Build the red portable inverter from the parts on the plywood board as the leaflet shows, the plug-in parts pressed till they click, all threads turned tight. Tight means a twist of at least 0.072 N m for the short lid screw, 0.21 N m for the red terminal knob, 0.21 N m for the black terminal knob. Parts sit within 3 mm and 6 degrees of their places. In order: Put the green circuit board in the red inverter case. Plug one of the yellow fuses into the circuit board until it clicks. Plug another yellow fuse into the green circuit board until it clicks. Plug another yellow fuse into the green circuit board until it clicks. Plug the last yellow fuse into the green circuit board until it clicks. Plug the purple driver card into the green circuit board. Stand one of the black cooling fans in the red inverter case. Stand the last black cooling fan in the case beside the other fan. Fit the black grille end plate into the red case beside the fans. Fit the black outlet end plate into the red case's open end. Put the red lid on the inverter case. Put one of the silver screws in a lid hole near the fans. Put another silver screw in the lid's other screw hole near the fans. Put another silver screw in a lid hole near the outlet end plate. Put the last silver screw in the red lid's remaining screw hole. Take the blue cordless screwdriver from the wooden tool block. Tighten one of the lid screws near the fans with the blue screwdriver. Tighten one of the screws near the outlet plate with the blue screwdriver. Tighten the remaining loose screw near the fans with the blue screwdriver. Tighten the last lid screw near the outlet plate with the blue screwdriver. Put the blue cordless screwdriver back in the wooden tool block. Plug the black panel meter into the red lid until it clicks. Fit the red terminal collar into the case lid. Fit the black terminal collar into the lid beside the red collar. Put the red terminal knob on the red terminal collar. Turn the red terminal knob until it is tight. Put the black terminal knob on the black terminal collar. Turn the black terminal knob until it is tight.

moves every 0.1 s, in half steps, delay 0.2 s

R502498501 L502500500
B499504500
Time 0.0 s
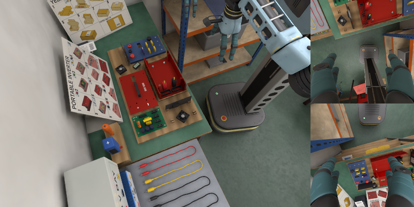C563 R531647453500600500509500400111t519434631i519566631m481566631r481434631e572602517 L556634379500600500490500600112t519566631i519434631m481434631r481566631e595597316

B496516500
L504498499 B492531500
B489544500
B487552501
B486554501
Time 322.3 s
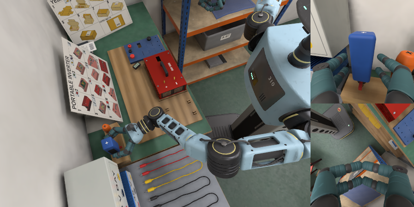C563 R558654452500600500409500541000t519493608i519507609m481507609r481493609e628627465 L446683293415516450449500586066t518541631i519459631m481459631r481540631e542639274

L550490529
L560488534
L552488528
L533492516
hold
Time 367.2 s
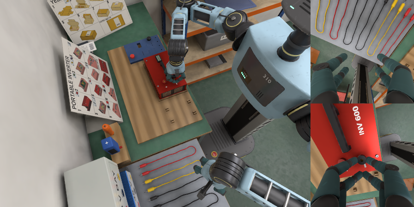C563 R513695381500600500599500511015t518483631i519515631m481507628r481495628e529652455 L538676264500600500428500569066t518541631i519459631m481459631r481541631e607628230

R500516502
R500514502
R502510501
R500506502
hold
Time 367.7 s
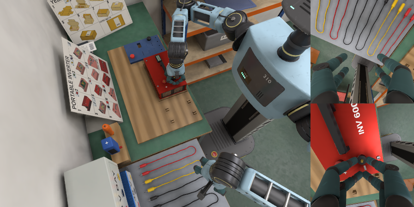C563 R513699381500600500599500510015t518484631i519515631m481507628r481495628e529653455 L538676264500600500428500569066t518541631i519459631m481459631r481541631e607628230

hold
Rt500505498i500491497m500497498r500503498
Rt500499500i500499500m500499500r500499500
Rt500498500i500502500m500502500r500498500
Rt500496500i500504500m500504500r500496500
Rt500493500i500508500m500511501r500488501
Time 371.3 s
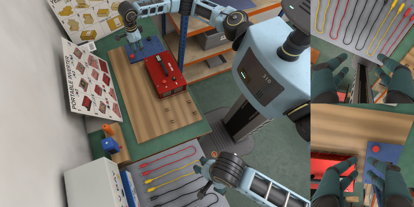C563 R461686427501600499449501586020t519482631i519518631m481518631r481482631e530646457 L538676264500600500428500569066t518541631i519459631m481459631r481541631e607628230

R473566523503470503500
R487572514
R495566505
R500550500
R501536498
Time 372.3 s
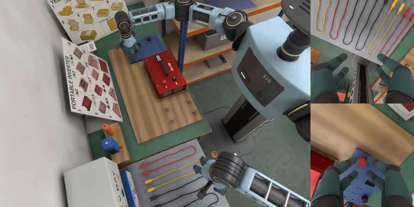C563 R452704435500600500422500563020t519482631i519518631m481518631r481482631e527651453 L538676264500600500428500569066t518541631i519459631m481459631r481541631e607628230

hold
hold
hold
R504498499
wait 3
R504514499
R504530501
R506538500
R506534500
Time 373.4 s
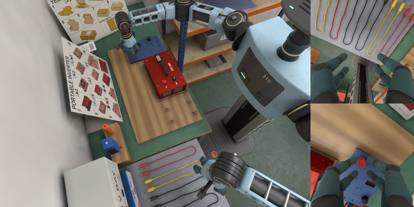C563 R452706435500600500422500563020t519482631i519518631m481518631r481482631e527651453 L538676264500600500428500569066t518541631i519459631m481459631r481541631e607628230

R504522501
R504514501t500506500i500495500m500496500r500505500
hold
Rt500506500m500496500r500505500
R502498500t500506500i500495500m500496500r500505500
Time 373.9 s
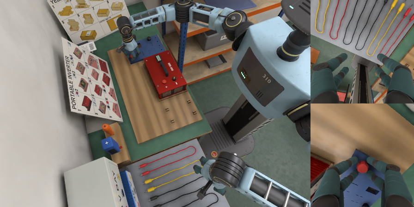C563 R453712436500600500422500563016t519484631i519517631m481517631r481484631e527653453 L538676264500600500428500569066t518541631i519459631m481459631r481541631e607628230

Rt500506500i500495500m500496500r500505500
Rt500506500i500495500m500496500r500505500
Rt500505500i500495500m500496500r500505500
Ri500495500m500496500r500506500
Ri500495500m500495500
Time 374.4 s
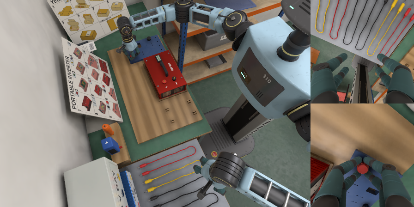C563 R453712436500600500422500563001t519493632i519510631m481511631r481491631e527653453 L538676264500600500428500569066t518541631i519459631m481459631r481541631e607628230

Rm500495500
Rt500502499i500497499m500497500r500502499
R502500500t500505498i500493497m500495498r500507497
Rt500507497i500490496m500492496r500510496
Rt500507496i500489495m500491495r500511495
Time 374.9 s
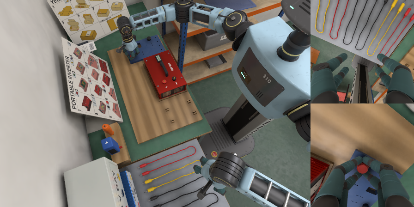C563 R453712436500600500422500563000t519494632i519508632m481508632r481494632e527653453 L538676264500600500428500569066t518541631i519459631m481459631r481541631e607628230

R502494500m500492496
R502472500m500491496r500510495
R503444497500498500500t499507497i500489495m500490496r500511495
R513424486500490500500
R526422473500480500500
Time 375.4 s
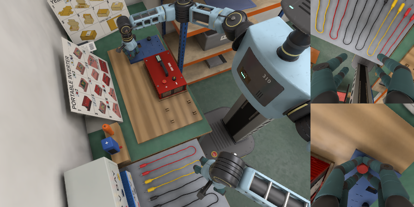C563 R452708436500600500422500563000t519495631i519507631m481508631r481495631e527652453 L538676264500600500428500569066t518541631i519459631m481459631r481541631e607628230

R545438450500458500500
R561458431500436500500
R573476414500420498500
R580484408500414498500
R583488403499414496500
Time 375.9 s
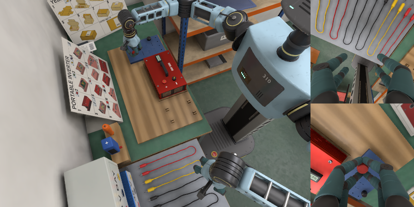C563 R460697427499600501408499540000t519495631i519507631m481508631r481496631e530649457 L538676264500600500428500569066t518541631i519459631m481459631r481541631e607628230

R585488402499412496500
R585488402499412496500
R585488402498412499500
R583488403498412499500
R581488405498416499500
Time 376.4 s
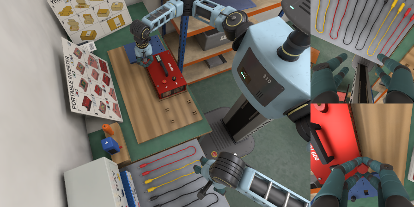C563 R479694404499600501404500471000t519495631i519507631m481508631r481496631e532648459 L538676264500600500428500569066t518541631i519459631m481459631r481541631e607628230

R572488416500426498500
R559492432500440498500
R542494452500456498500
R528496470500472498500
R516496484500484498500
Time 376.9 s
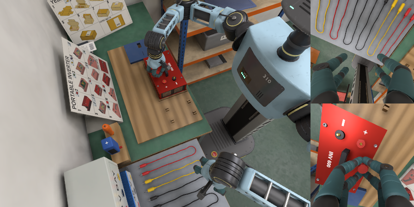C563 R492692387499600500431500427000t519495631i519507631m481508631r481496631e528651454 L538676264500600500428500569066t518541631i519459631m481459631r481541631e607628230

R510498491
hold
hold
hold
hold
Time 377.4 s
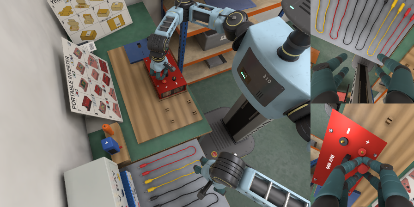C563 R494691385500600500437500423000t519495631i519507631m481508631r481496631e527651453 L538676264500600500428500569066t518541631i519459631m481459631r481541631e607628230

hold
hold
hold
R500500502
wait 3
R511500495
R521500486
R528500481
R530500478498498500500
R524504482
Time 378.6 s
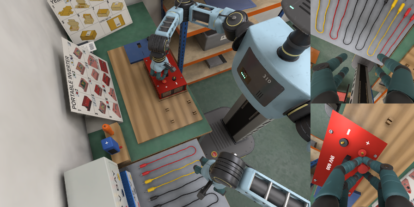C563 R495692385500600500436500423000t519495631i519507631m481508631r481496631e527651453 L538676264500600500428500569066t518541631i519459631m481459631r481541631e607628230

R517508487
R511508493
R505506497
R502506500
R502508501
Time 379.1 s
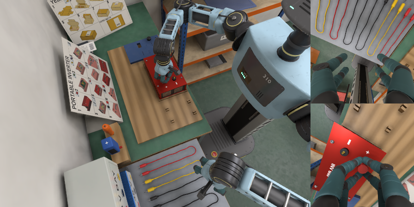C563 R500693381500600500437500422000t519495631i519507631m481508631r481496631e526653452 L538676264500600500428500569066t518541631i519459631m481459631r481541631e607628230

R502508501
R502508501
R500508500
R500508500
hold
